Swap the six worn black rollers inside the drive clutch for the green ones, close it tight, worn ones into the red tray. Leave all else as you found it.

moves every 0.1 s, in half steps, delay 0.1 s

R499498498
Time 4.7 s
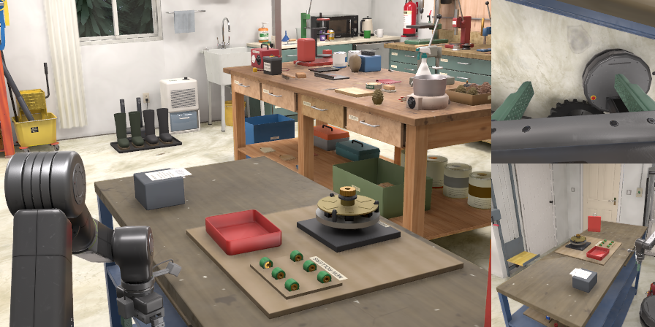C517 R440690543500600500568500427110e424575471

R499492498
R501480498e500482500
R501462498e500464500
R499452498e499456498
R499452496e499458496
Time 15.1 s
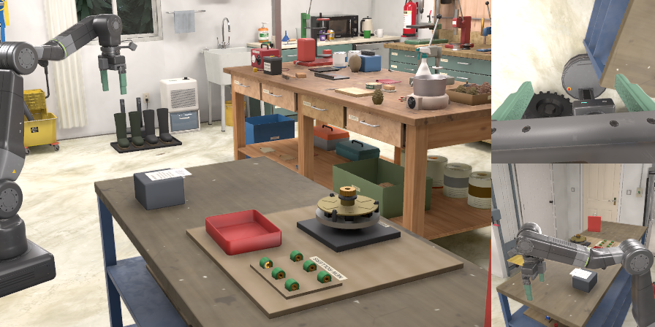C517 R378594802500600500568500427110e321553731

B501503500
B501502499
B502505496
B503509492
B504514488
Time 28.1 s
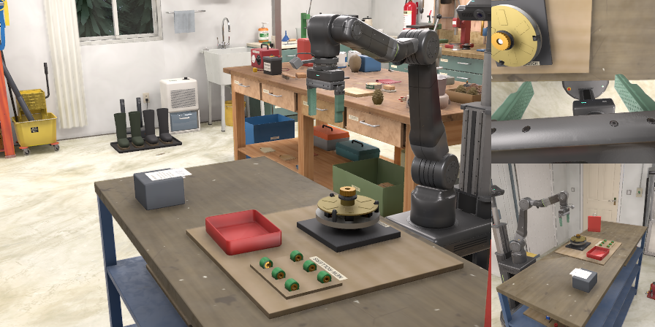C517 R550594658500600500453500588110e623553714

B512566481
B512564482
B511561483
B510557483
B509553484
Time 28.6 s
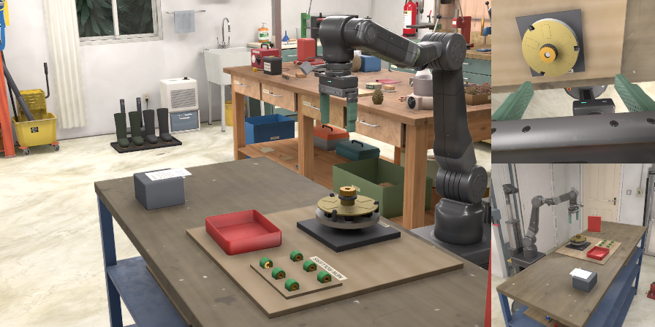C517 R555594631500600500459500591110e632553682

B508548486
B507543488
B507538489
B506532491
B504526493
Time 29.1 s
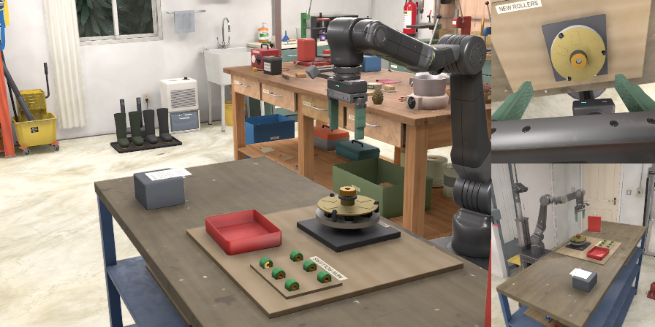C517 R557594613500600500464500593110e637553659

B503519495
B502512496
B501506498
hold
hold
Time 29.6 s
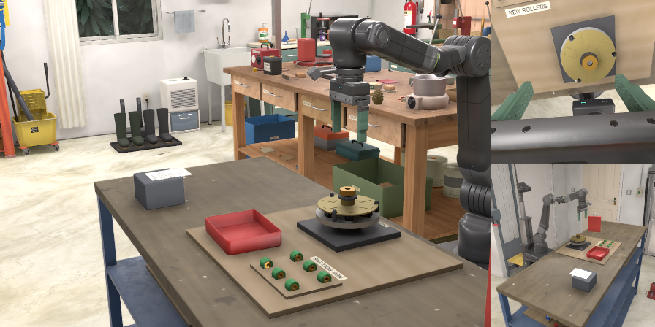C517 R558594608500600500465500594110e638553650

hold
R503498503 B501501500
R508498506 B503501500
R511500510 B505502500
R513500511 B507503500
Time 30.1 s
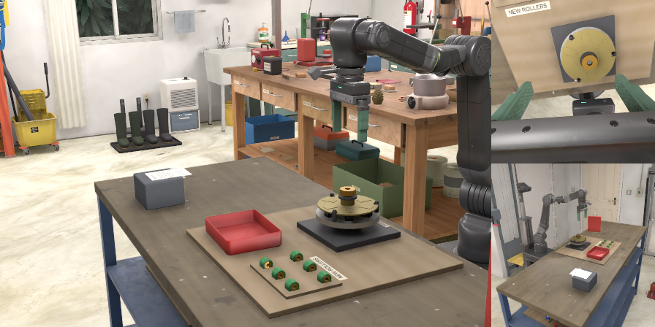C517 R558594608500600500465500594110e638553650

R516498514 B509504500
R519498516 B511504500
R521500517 B512504500
R522498519 B513505500
R524498521 B514505500
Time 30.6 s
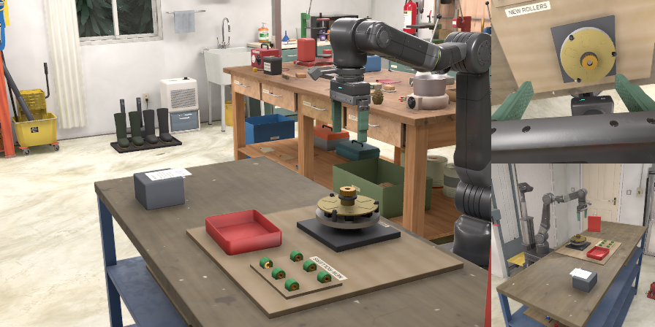C517 R558594608500600500465500594110e639551650

R524498521 B514505500
R524500521 B514505500
R524498521 B513505500
R521498517 B512505500
R519498516 B510504500
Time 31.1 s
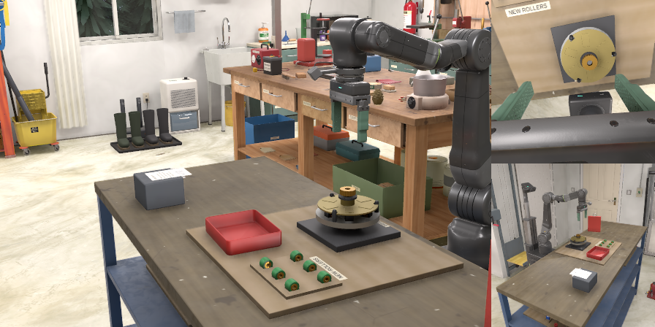C517 R558594608500600500465500594110e639549650

R516500514 B509503500
R514500513 B507503500
R508498508 B505502500
R507498504
hold
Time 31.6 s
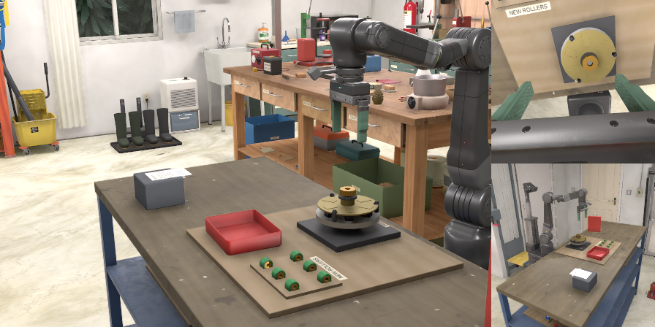C517 R558594607500600500465500594110e639548650

hold
hold
hold
R502512508500538500460
R502524516500574500460
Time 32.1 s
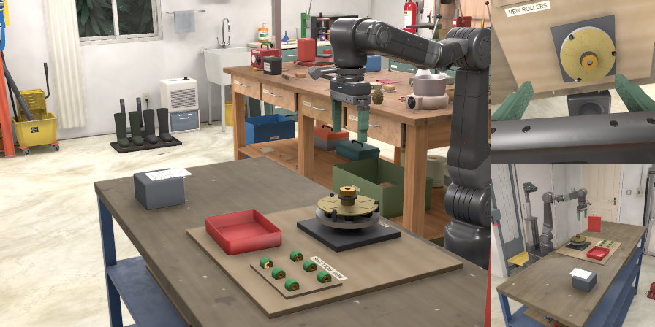C517 R558594608500600500469500595110e640548650

R503526520500588500460
R503526520500590500500
R503528518500590500460
R502530516500590500469
R502530516500590500500
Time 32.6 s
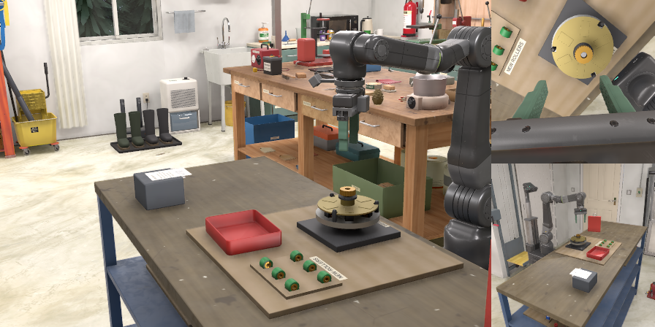C517 R558602613500600500551500586070e642548652

R502530516500590500500
R504530515500590500500
R504530514500590500500
R503530512500590500500
R501530512500590500500
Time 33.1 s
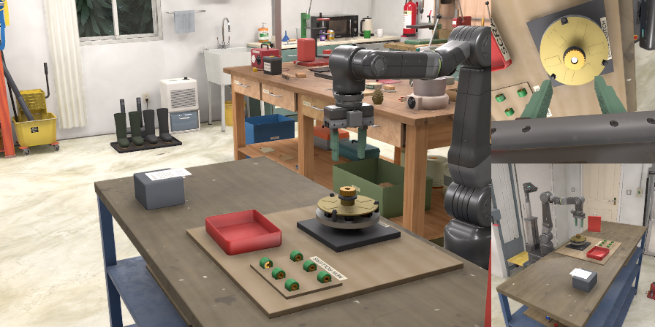C517 R559611617500600500599500517056e643548654

R501530512500590500500
R502532508500588500500
R502530506500586500500
R501528504500576500500
R502516501501546502500
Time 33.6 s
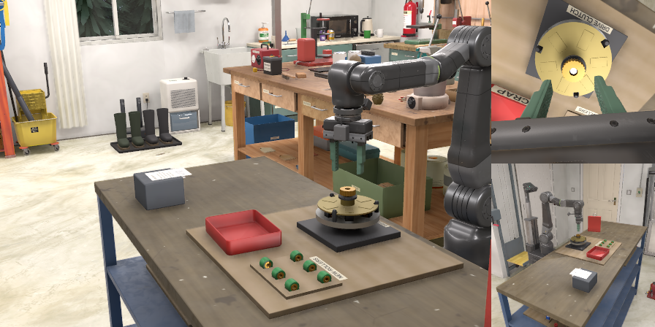C517 R559619619500600500579500438056e643548654

hold
hold
R500500500500500500500
hold
R500502500
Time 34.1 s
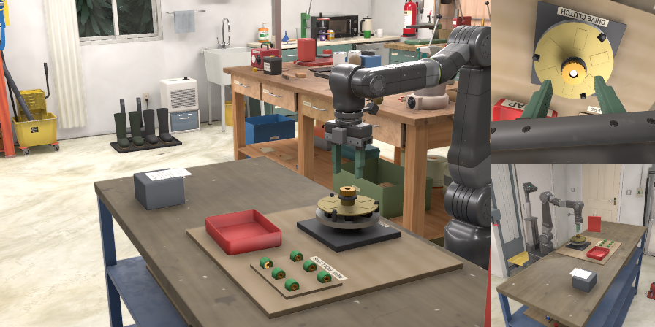C517 R559621619500600500570500428056e643548654

R501516502
R502534501498502501500
R502544499
R500544500500502500500
R500534500
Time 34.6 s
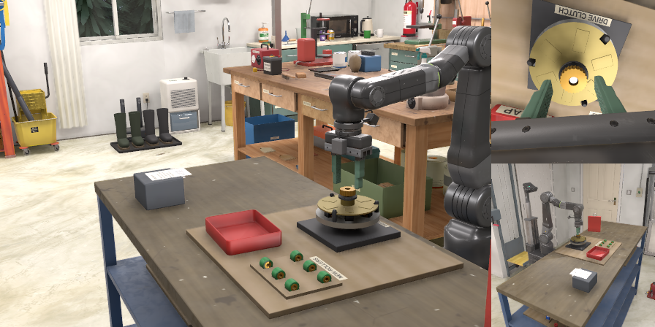C517 R559629619500600500569500427056e643548653

R502524501
R502512501
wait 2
R500498500500500500460
R500498500500500500460
R502500501500500500460
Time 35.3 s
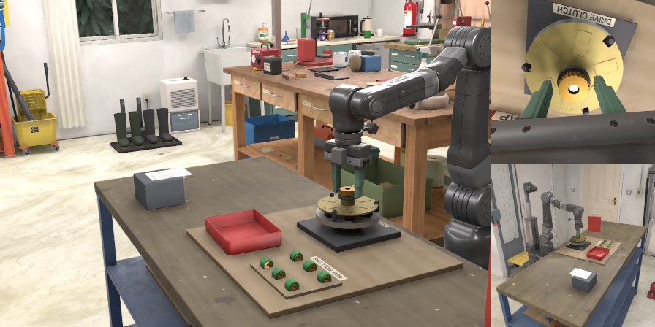C517 R559633619500600500568500427056e641548652

R502500501500500500460
R501500502500500500462
hold
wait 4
R501500502500484500500
R501502502500462500500
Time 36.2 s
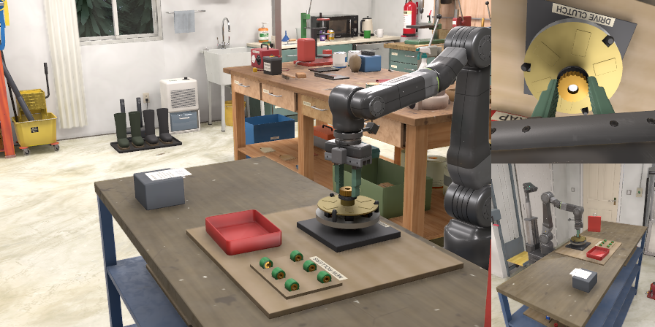C517 R559633619500600500568500427038e641548652

R501502502500432500500
R501502502500406500500
R501502502500394500500
R501502502500392500500
R501502502500392500500
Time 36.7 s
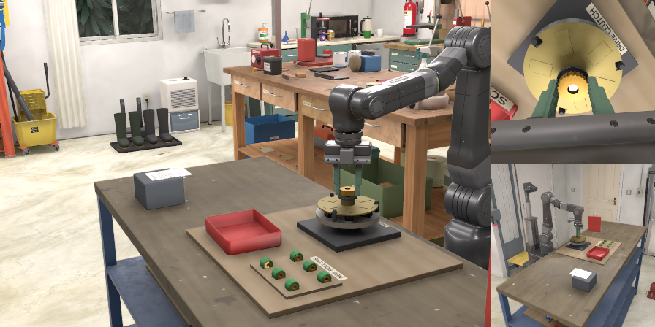C517 R559633619500600500599500488038e641548652

R501502502500392500500
R499502502500392500500
R499502502500392500500
R499502502500392500500
R499502502500392500500
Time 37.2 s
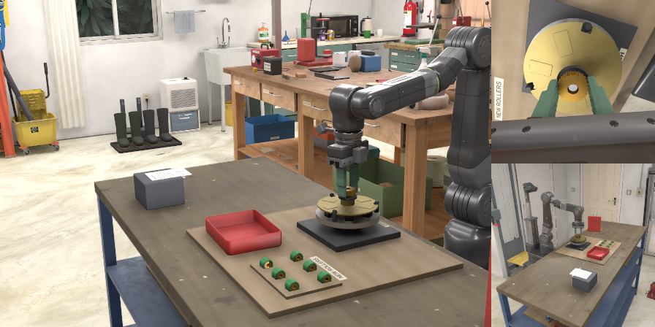C517 R559633619500600500562500578038e641548652

R499504502498392501500
R499504502498392501500
R499504502498390501500
R499504502498390501500
R498504501498392501500
